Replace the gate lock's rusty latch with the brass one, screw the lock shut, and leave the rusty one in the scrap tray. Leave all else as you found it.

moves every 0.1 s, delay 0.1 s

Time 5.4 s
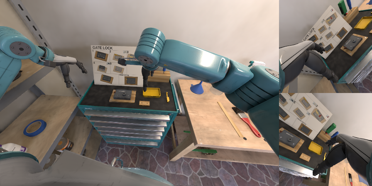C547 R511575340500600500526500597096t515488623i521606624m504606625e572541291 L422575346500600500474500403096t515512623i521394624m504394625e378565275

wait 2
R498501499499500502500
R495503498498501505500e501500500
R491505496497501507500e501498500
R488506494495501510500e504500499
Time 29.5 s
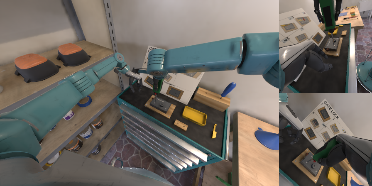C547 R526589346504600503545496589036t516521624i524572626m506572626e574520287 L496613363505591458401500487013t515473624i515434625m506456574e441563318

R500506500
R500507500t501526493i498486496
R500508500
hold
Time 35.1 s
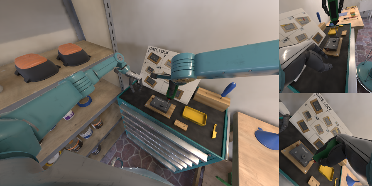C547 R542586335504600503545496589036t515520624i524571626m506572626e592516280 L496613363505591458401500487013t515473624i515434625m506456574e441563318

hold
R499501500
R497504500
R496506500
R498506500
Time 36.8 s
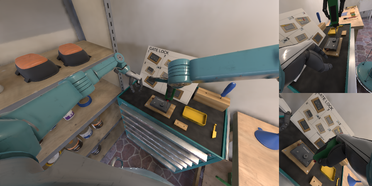C547 R541590336504600503545495589036t515520624i524571625m506571625e590518282 L496613363506591458401500487013t515473624i515434625m506456574e441563319

hold
hold
hold
hold
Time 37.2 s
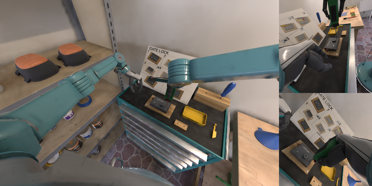C547 R541590336504600503545495589035t516521624i524571625m506571625e590518282 L496613363506591458401500487013t515473624i515434625m506456574e441563319

Rt503532490i498483496m500484495
hold
R500507499
hold
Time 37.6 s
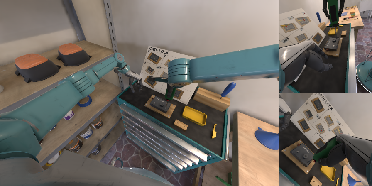C547 R541590336504600503545495589035t515521624i524571625m507571625e590518282 L496613363506591458401500487013t515473624i515434625m506456574e441563319

Rt503531491i499484496m499485495
R501507499t503530491
hold
Ri498485496
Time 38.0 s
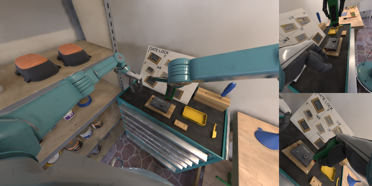C547 R541589336504600503545495589036t516521624i524571625m506571625e590518282 L496613363506591458401500487013t515473624i515434625m506456574e441563319

hold
hold
hold
hold
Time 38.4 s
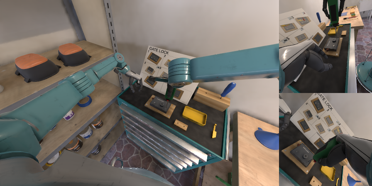C547 R541589336504600503545495589036t516521624i524572625m506571625e590518282 L496613363506591458401500487013t515473624i515434625m506456574e441563319

R500508499
hold
R500507499
hold
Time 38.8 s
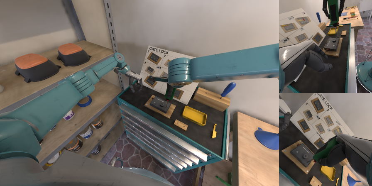C547 R541589336504600503545495589036t516521624i524572625m506571625e590518282 L496613363506591458401500487013t515473624i515434625m506456574e441563319

hold
R501508499
hold
Rt501531491i499484496
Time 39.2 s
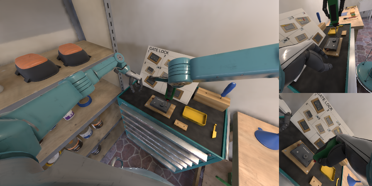C547 R541589336504600503545495589036t516521624i524572625m506571625e591518282 L496613363506591458401500487013t515473624i515434625m506456574e441563319

hold
hold
hold
hold
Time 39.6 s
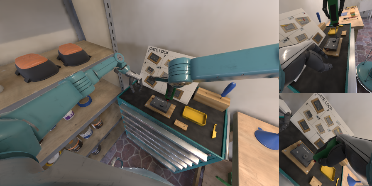C547 R541589336504600503545495589036t515521624i524572625m506571625e591518282 L496613363506591458401500487013t515473624i515434625m506456574e441563319

R500507499
hold
hold
hold
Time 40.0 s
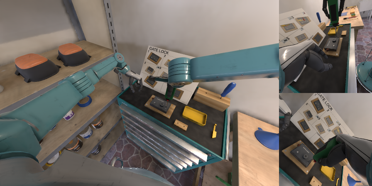C547 R541589336504600503545495589036t515521624i524571625m506571625e590518282 L496613363506591458401500487013t515473624i515434625m506456574e441563319

R501504499
R501500499
R501493499
R502485500t502530491
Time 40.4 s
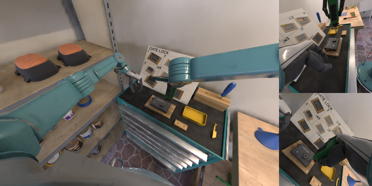C547 R541589335504600503545496589036t515521624i524572625m506571625e591518281 L496614363505591458401500487013t515473624i515434625m506456574e441563318

R509480501
R519480503
R534484506500501500500
R547487509t502529491i498485496e529497480
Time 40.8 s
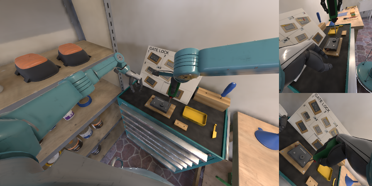C547 R547581336504600502545496589036t515521624i524571625m506571625e597515277 L496613363506591458401500487013t515473624i515434625m506456574e441563319

R556489511500501500500e532498476
R559489511500501500500e531500475
R560490511500502500500e529503475
R560490511e525505477
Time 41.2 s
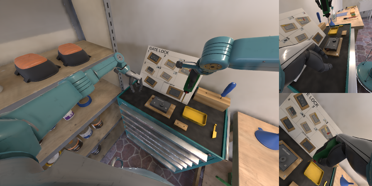C547 R570577341504600502547496588036t515521624i524572625m506571625e610515267 L496613363506591458401500487013t515473624i515434625m506456574e441563319

R559490511500501500500e522505478
R559490512500502500500e517506483
R556492517500503500500e509506492
R551494524500504500500e500505503
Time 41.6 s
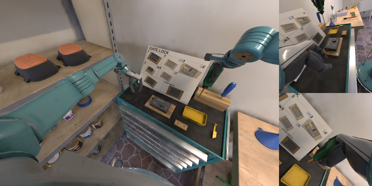C547 R595573346503600502549497587036t515521624i524572625m506571625e617517260 L496613363505591458401500487013t515473624i515434625m506456574e441563319

R543498532500505500500
R534501535500506501500
R523508529500506501500
R514512519500504500500
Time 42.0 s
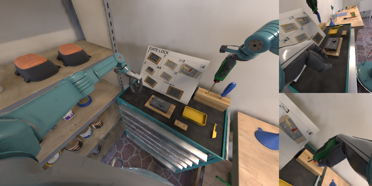C547 R612573359502600500555499583036t515521624i524572625m506571625e612522267 L496614363505591458401500487013t515473624i515434625m506456574e441563318

R505512509
R500509503
R499504501
hold
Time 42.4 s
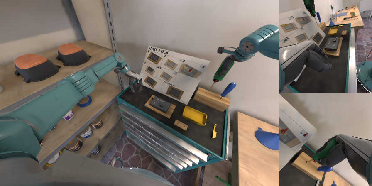C547 R615578363502600500557499582036t515521624i524572625m506571625e611525270 L496614363505591458401500487013t515473624i515434625m506456574e441563318

hold
hold
R500500499
R500501499501500500500
R499502499
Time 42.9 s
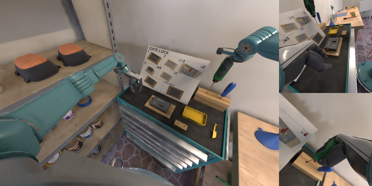C547 R615579363502600500557498582036t515521624i524572625m506571625e611525270 L496614363505591458401500487013t515473624i515434625m506456574e441563318

R499503499501500499500
R499503499
R500504500501500500500
R500504500
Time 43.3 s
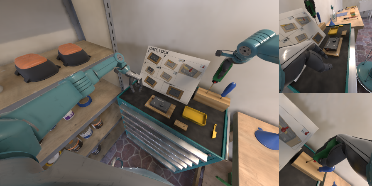C547 R615580362503600502557497582036t515521624i524572625m506571625e612525269 L496614363505591458401500487013t515473624i515434625m506456574e441563318

R500504500
R499503500
R499504500
R499504500
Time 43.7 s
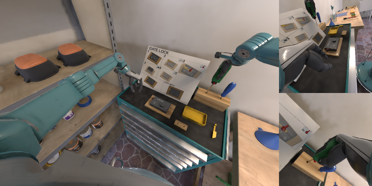C547 R615582363503600502557496582036t515521624i524572625m506571625e612526269 L496614363505591458401500487013t515473624i515434625m506456574e441563318

R500503500
R500502499
hold
hold
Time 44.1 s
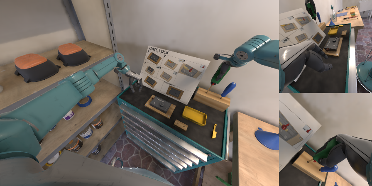C547 R614584362503600502557497582036t515521624i524572625m506571625e612527269 L496614363505591458401500487013t515473624i515434625m506456574e441563318

hold
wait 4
R500504499
R500511499e499501502
R500520500
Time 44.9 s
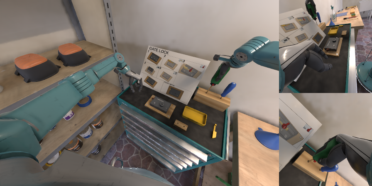C547 R615587362503600502557497582036t515521624i524572625m506571625e612528269 L496614363505591458401500487013t515473624i515434625m506456574e441563318

R500524500
R500523500
R500516499
R500507499
